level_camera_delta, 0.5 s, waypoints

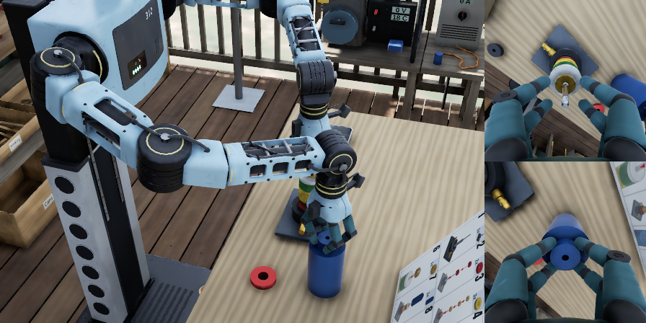R 138 874 841, 0 100 0, 64 0 -77, 23, tips 19 -19 131, 19 20 131, -19 17 131, -19 -17 131. L 125 835 1050, 0 100 1, 40 0 -92, 37, tips 19 26 131, 19 -27 131, -19 -26 131, -19 27 131. Base. Camera 1017, -2 62 78, 100 4 0

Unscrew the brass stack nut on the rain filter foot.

R470450480509517487552t499473500i500526499m500528499r500471500 L502524500500500500485t500492500i500508500m500509500r500493500 B500500500
